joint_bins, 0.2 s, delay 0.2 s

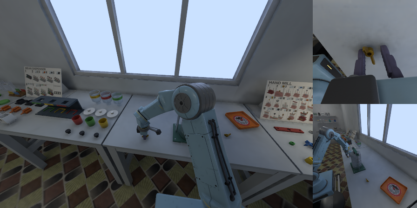R joints -24 35 23 106 -31 50 -50, 436 321 14, -1 1 -100, 100 6 -1, 31. Torso joints 379. Camera 26 195 601, 79 10 -60, 12 -99 0

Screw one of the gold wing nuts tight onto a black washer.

128 128 128 128 128 128 128 2 128
